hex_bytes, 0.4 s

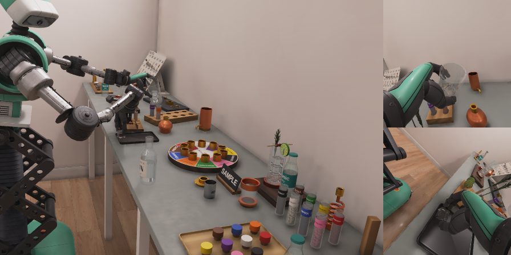R -280 528 1555, 0 100 0, -51 0 86, 40, tips 15 19 125, 24 74 126, 6 75 125, -10 40 66, -21 39 60. L -156 368 1707, 70 70 16, -45 60 -66, 53, tips 16 -14 124, 24 -81 126, 7 -82 125, -10 -43 56, -22 -42 51. Base. Camera 568, 2 30 95, 100 -7 0

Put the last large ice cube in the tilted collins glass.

7FB802845800800800C0980185F80080078180180079C8018008008008008008008008008008008008009A8800800800800800800800800800800800800800800800800800800
